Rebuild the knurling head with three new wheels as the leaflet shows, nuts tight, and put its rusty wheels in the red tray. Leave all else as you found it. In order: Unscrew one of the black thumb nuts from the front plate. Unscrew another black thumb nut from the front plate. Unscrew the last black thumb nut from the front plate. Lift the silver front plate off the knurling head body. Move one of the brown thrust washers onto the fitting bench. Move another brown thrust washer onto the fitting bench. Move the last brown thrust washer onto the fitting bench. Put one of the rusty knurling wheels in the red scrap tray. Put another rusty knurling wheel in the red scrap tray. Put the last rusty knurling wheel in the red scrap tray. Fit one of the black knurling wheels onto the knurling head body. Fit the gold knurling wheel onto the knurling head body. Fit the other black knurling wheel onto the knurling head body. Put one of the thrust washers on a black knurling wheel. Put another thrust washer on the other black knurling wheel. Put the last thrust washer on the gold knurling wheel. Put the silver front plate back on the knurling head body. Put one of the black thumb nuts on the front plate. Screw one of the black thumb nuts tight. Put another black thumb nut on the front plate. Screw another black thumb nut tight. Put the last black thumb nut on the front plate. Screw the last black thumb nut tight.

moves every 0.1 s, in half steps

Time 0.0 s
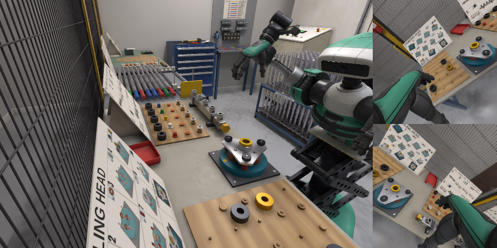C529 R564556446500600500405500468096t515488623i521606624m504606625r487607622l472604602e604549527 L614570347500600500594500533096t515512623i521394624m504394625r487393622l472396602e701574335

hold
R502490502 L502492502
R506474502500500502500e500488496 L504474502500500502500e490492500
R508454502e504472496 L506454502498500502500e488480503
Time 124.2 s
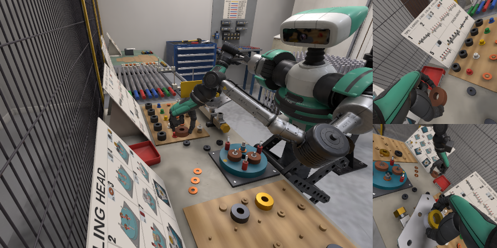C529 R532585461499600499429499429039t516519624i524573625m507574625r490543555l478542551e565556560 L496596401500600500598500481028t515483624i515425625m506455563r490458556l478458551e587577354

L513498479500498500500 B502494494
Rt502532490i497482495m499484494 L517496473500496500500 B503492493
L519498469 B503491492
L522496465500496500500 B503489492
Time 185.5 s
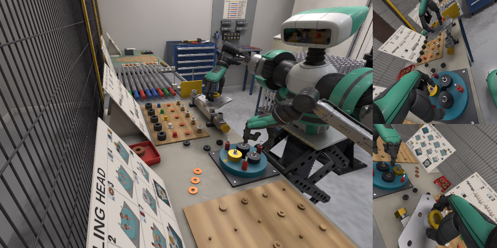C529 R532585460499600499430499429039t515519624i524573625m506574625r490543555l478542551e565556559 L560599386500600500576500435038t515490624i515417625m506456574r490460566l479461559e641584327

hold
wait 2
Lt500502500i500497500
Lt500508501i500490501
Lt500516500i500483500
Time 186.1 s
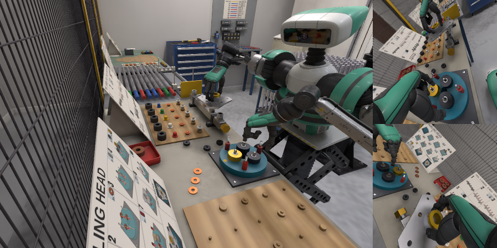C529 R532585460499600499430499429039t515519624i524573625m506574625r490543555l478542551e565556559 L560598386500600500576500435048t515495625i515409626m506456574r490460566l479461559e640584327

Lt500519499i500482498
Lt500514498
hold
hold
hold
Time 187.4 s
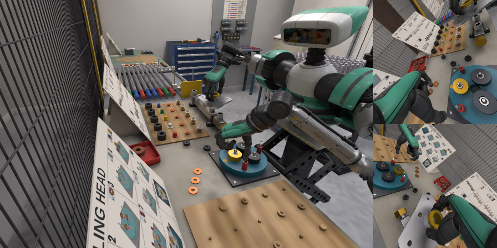C529 R532585460499600499430499429039t515519624i524573625m506574625r490543555l478542551e565556559 L534600373501600500586499448041t515496624i516423609m506456574r490460566l479461559e625588331

L405504446498470502500t501489485i501503497
L405506448500470502500t501489484i501503499
L410518450500472502500t500490489i500501500
L416534452498472502500t499501503i500504500
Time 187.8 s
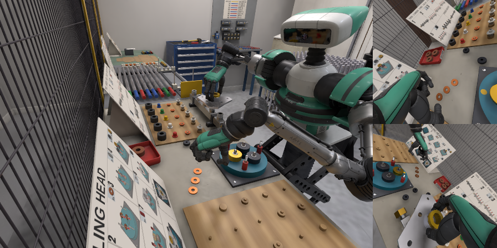C529 R532585460499600499430499429039t515519624i524573625m506574625r490543555l478542551e565556559 L516603363502600501594498466026t516482608i516426607m506456574r490460566l479461559e613587336

L432560461498474504500t500502500i500500501
L453578474498476504500t500499498i500499500e493520512
L475582485500482502500t500493495i500503499m500500499r500500499l500500499
L488572493500488502500t501490496i501508497m500500497r500500497l500500497
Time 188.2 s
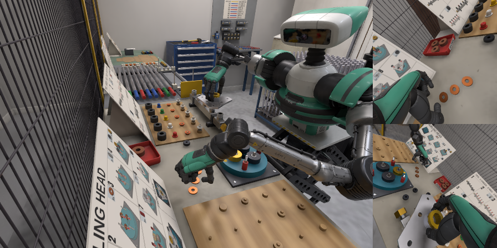C529 R532585460499600499430499429039t515519624i524573625m506574625r490543555l478542551e565557559 L507618358501600501598499480022t516480607i517429607m506456573r490460565l479461559e610591339

L496554498t501499499i500499500m500500501r500500501l500500501
L500538500l500500501
L502520500r500500502
hold
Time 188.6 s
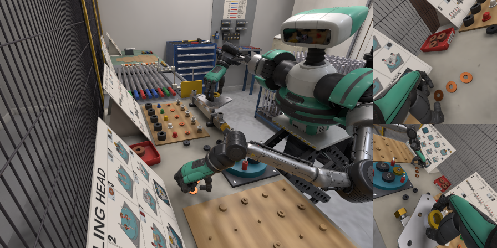C529 R532585460499600499430499429039t515519624i524573625m506574625r490543555l478542551e565557559 L507625358501600500598499481024t517480606i517426607m506456574r490460566l478461559e612594340

hold
L500498500500498500500
hold
hold
hold
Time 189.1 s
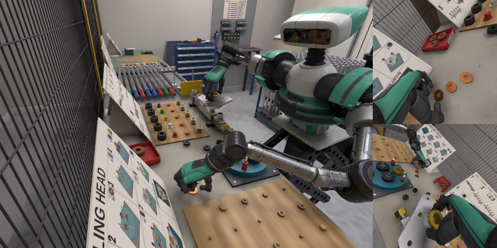C529 R532585460499600499430499429039t515519624i524573625m506574625r490543555l478542551e565557559 L507625358501600500598499482024t517480606i517426607m506456574r490460566l478461559e612594340

L504506504
L506512506
L506516504
L502512502
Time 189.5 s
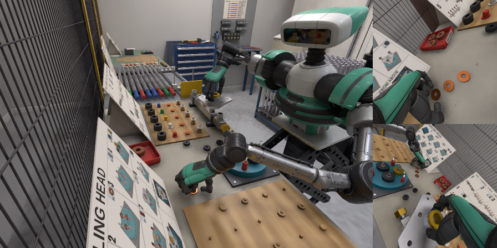C529 R532585460499600499430499429039t515519624i524573625m506574625r490543555l478542551e565557559 L508627358501600500598499482024t517480606i517426607m506456574r490460566l478461559e612595340

hold
L500502500
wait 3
L502500502
L502502502
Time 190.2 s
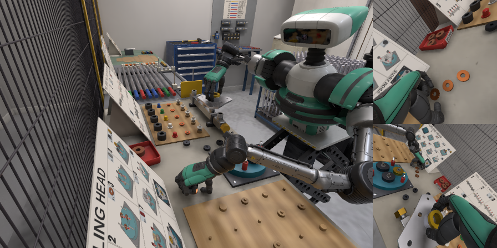C529 R532585460499600499430499429039t515519624i524573625m506574625r490543555l478542551e565557559 L508628359501600500598499482024t517480606i517426607m506456574r490460566l478461559e613595340

hold
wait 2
L500502498
L500504498
hold
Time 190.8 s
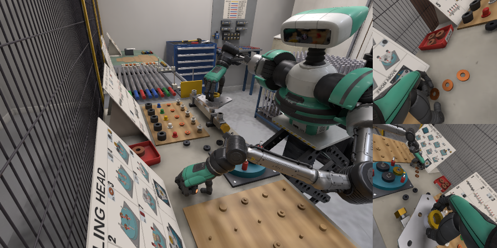C529 R532585460499600499430499429039t515519624i524573625m506574625r490543555l478542551e565557559 L508629358500600500598500482024t517480606i517427607m506456574r490460566l478461559e613595340

hold
L502504500
Lt500497500i500502501
Lt501492500i501508501
Lt501488500i501511501
Lt500499500i500501500
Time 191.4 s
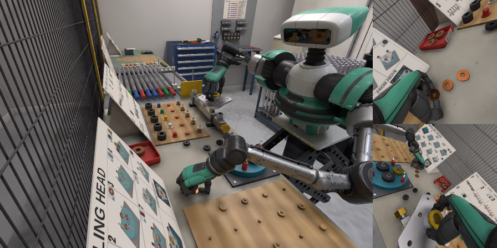C529 R532585460499600499430499429039t515519624i524573625m506574625r490543555l478542551e565557559 L508629359500600500598500482014t517474607i517433608m506456574r490460566l478461559e613595340

Lt500499499i500501499m500500497r500500497l501500498
hold
L500504500t500498499i500502499m500500497r500500497l501500497
Lt500497500i500503500m500500497r500500497
Lm500500497r500500497l500500498
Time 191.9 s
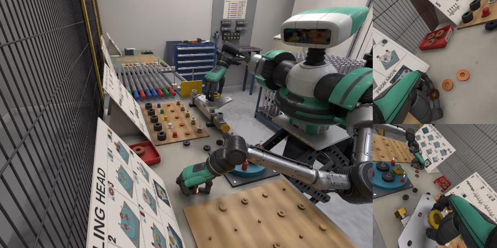C529 R532585460499600499430499429039t515519624i524573625m506574625r490543555l478542551e565557559 L508629358500600500598500482014t517473606i517433607m506456571r490460562l479461556e613596340

Lm500500497r500500497l500500498
Lm500500497r500500497l500500498
hold
L502502500m500500497r500499498l500499498
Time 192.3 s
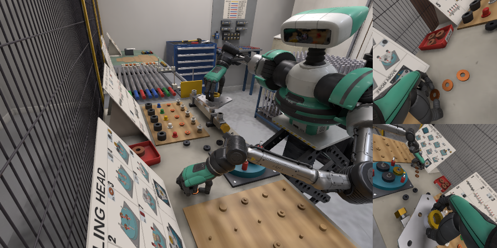C529 R532585460499600499430499429039t515519624i524573625m506574625r490543555l478542551e565557559 L508629358500600500598500482014t517473606i517433607m507456567r490460559l479461554e613595340

L502496500
L502484500
L502470500500502500500t500496499i501504499m500499499r500498499l500499499
L504448502500504502500
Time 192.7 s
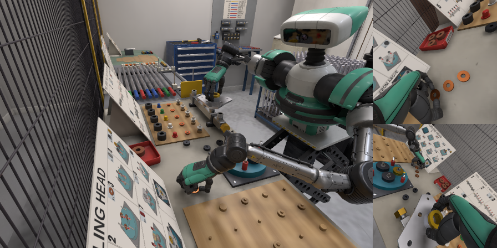C529 R532585460499600499430499429039t515519624i524573625m506574625r490543555l478542551e565557559 L508626358501600500598499482014t517473606i517433608m507456564r490459558l478459552e613595340

L506430506500508500500
L517414513500514500500
L529404527498518500500
L548414544498522500500
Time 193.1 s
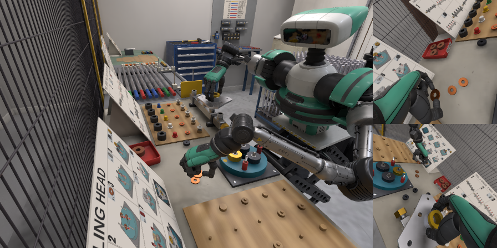C529 R532585460499600499430499429039t515519624i524573625m506574625r490543555l478542551e565557559 L511610361500600500596500474014t517473606i518433608m506455564r490457557l478459552e611590338

L567442561500524498500e523484481
L582472574500526498500
L590492580500528498500
L590500582502528498500
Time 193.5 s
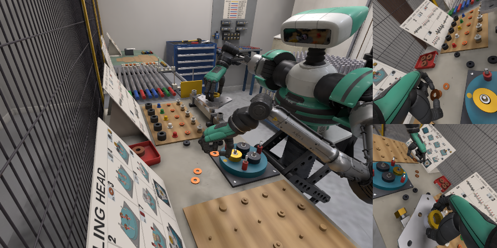C529 R532585460499600499430499429039t515519624i524573625m506574625r490543555l478542551e565557559 L525602375500600499590500457014t517473606i518433608m506455564r490457557l478459552e617588334

L590502582502528498500
L590502584502526498500
L590504582500524498500
L584510576500520498500
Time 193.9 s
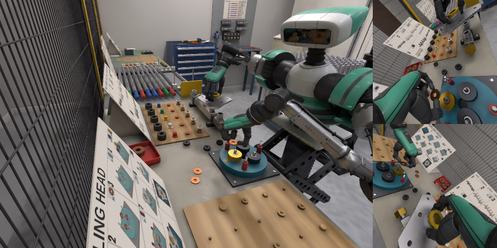C529 R532585460499600499430499429039t515519624i524573625m506574625r490543555l478542551e565557559 L543602391500600499581500442014t517473606i518433608m506455564r490457557l478459552e624590332

L571516567502516498500
L552524550502512498500
L529530527
L510526510
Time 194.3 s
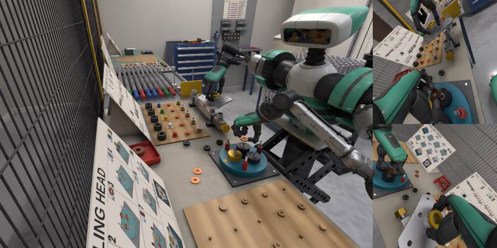C529 R532585460499600499430499429039t515519624i524573625m506574625r490543555l478542551e565557559 L554606401500600500576500435014t517473606i518433608m506455564r490457557l478459552e628592332

L502514502
hold
hold
hold
L502502502
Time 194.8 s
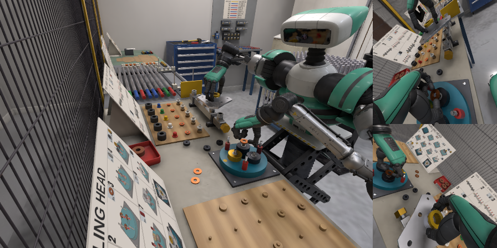C529 R532585460499600499430499429039t515519624i524573625m506574625r490543555l478542551e565557559 L554608401500600500576500435014t517473606i518433608m506455564r490457557l478459552e628593332

L502504504
L502506504
L500508502
L500508500
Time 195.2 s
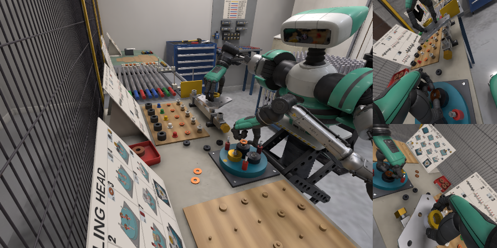C529 R532585460499600499430499429039t515519624i524573625m506574625r490543555l478542551e565557559 L554610402500600500576500435014t517473606i518433608m506455564r490457557l478459552e629593332

L500510500
L502510500
L500510500
L500508500
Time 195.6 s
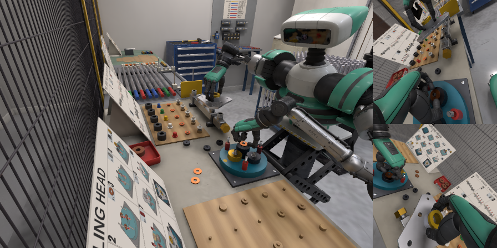C529 R532585460499600499430499429039t515519624i524573625m506574625r490543555l478542551e565557559 L554611401500600500576500435014t517473606i518433608m506455564r490457557l478459552e630594332

L500508500502500500500t501497499i500503499
Lt500499500i500501500
Lt500501500i500499500
Li500498500
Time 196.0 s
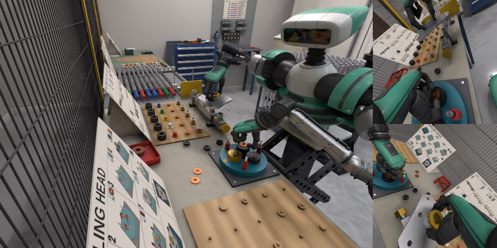C529 R532585460499600499430499429039t515519624i524573625m506574625r490543555l478542551e565557559 L554613401500600501576500435015t518474607i518433608m506455564r490457557l478459552e630594332

Lt499502500i500497500
Lt499506500i499494500m500501504r500501502l500501502
Lm500501507r500500504l500501503
Lm500501507r500501504
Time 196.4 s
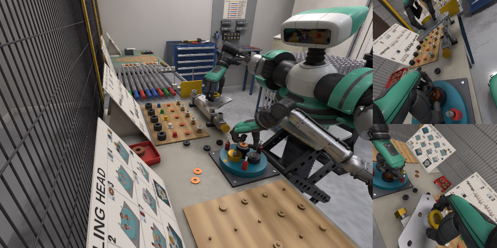C529 R532585460499600499430499429039t515519624i524573625m506574625r490543555l478542551e565557559 L554613401500600501576500435023t517479607i517427608m507456569r490458560l478460554e630594332

Lm500500505l501502503
Lm500500503r499500502l501502503
Lm500500502r499500502l501501503
Lr500500502
Lr500500502l500500502
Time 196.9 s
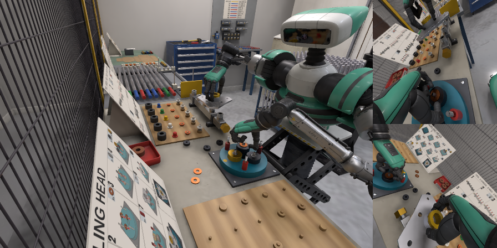C529 R532585460499600499430499429039t515519624i524573625m506574625r490543555l478542551e565557559 L554613401500600501576500435023t517480607i517426608m506457574r490458564l479461558e630594332

Lr500500502
hold
Lr500501501l500499501
L502490500
L502472500r500501501
L490458492500498500500
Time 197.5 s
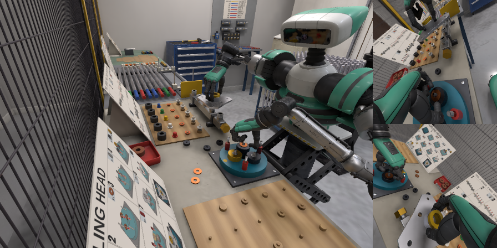C529 R532585460499600499430499429039t515519624i524573625m506574625r490543555l478542551e565557559 L554611401500600501576500435023t517480607i517426608m506457574r490459566l478461560e629593332

L471452479500494500500
L448458462500488500500
L427472445500482500500
L415488438500478500500
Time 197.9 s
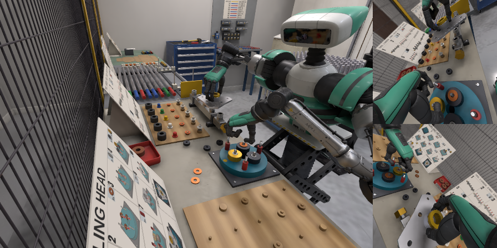C529 R532585460499600499430499429039t515519624i524573625m506574625r490543555l478542551e565556559 L545603395501600501581500441023t517480607i517426608m506457574r490460566l478461560e623591333

L411496434498474500500
Rm500483494 L411498434498472502500
L409496434500470502500
L411504434500470502500
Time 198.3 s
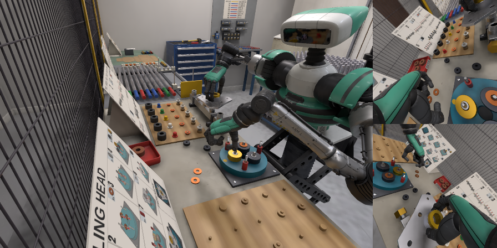C529 R532585460499600499430499429039t515519624i524573625m507574625r490543555l478542551e565557559 L527602382501600501590499457023t517480607i517426608m506457574r490460566l478461560e615590336

L413516436498472502500
L423540444498474502500e475498513
L440566459500476502500
L463580472500478502500
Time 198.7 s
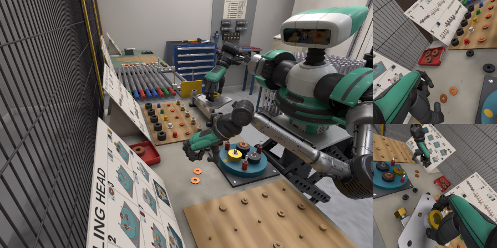C529 R532585460499600499430499429039t515519624i524573625m507574625r490543555l478542551e565557559 L511610371501600501597499474023t517480607i517426608m506457574r490460566l478461560e609590339

L481582487498484502500
L494566494498490502500
L498550498
L500530498
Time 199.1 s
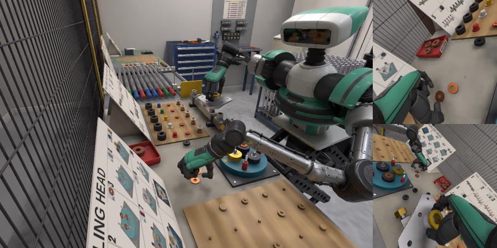C529 R532585460499600499430499429039t515519624i524573625m507574625r490543555l478542551e565557559 L509623369501600501598499482023t517480607i517426608m506457574r490460566l478461560e611595341

L500514500
hold
hold
L504508502
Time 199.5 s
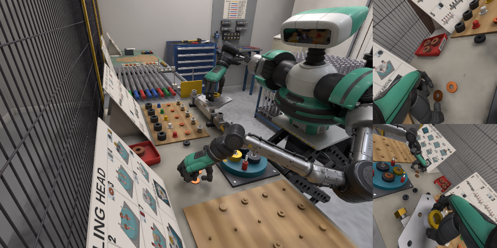C529 R532585460499600499430499429039t515519624i524573625m507574625r490543555l478542551e565557559 L509625369501600500598499482023t517480607i517426608m506457574r490460566l478461560e611595341

L508518502
L506522502
L502516500
L500510500
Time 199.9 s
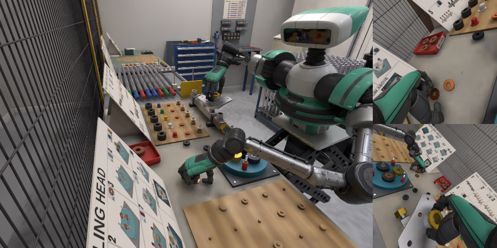C529 R532585460499600499430499429039t515519624i524573625m507574625r490543555l478542551e565557559 L510629369500600500598500482023t517480606i517427607m506457574r490460566l478461560e612597341

L502506500
Li500499501
Lt500497500i500502501
Lt501492500i501508501
Lt501491501i501507501
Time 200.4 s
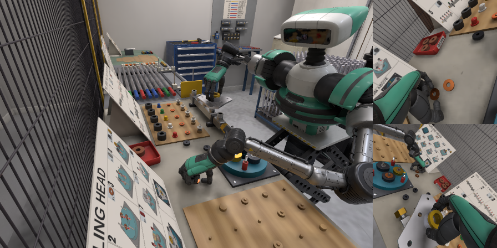C529 R532585460499600499430499429039t515519624i524573625m507574625r490543555l478542551e565557559 L510629369500600500598500482019t517477606i517429607m506457574r490460566l478461560e613597341

Lt500498500i500501500m500500499r500500499l501500499
L502506500t500498499i500501499m500500497r500500497l501500497
hold
Rt505534489i498483495m499483494 Li500503500m500500497r500500497l501500497
